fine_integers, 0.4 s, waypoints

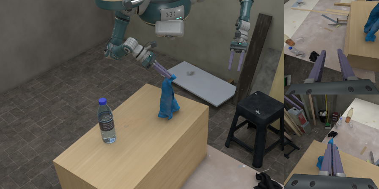R 347 -109 640, 44 63 -64, 82 -57 0, 2. L 341 242 584, 59 -49 -64, -64 -77 0, 34. Camera 1634 -569 1549, -78 20 -59, 30 95 -8
34729,-10922,63995,-22454,-11714,-10509,203,34077,24188,58365,24554,-8933,11434,3390

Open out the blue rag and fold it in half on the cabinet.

34591,-19234,51303,-25509,-7199,-11883,443,34086,24214,58345,24550,-8927,11450,3391
